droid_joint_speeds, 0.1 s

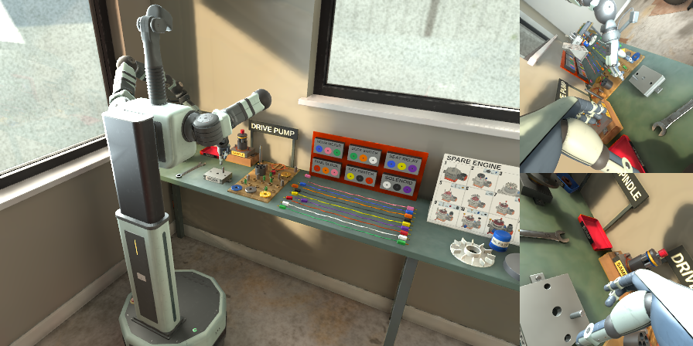R joints 105 19 59 125 54 40 -11, 423 -41 887, 0 0 -100, 94 33 0, 54, tips 12 1 106, 15 80 107, 4 55 99, -8 34 55. L joints 132 36 24 90 7 -49 -100, 518 207 1014, 0 0 -100, -7 100 0, 81, tips 13 10 103, 18 -89 104, 3 -89 105, -11 -90 102. Torso joints 756. Base. Camera -927 -934 1638, 79 40 -46, 46 -89 2

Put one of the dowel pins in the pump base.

[0.00, 0.00, 0.00, 0.00, 0.00, 0.00, 0.00, 0.00, 0.000, 0.000, 0.000, 0.017, 0.006, 0.001, 0.000, 0.037, -0.006, 0.000, 0.000, 0.000, 0.00, 0.00, 0.00, 0.00, 0.00, 0.00, 0.00, 0.00, 0.000, 0.000, 0.000, 0.000, 0.000, 0.000, 0.000, 0.000, 0.000, 0.000, 0.000, 0.000, 0.000, 0.000, 0.000, 0.00]
